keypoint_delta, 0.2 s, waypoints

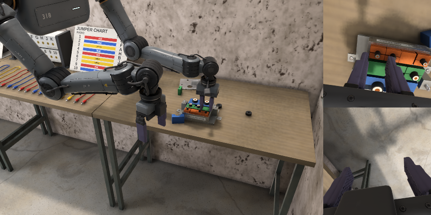R -44 556 718, 0 100 0, -59 0 -81, 94. L 193 695 1062, 0 100 0, -93 0 37, 32. Base. Camera 775, -1 55 84, 100 3 0

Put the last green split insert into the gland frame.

R500500500 L488496528485500518517500480 B500500500
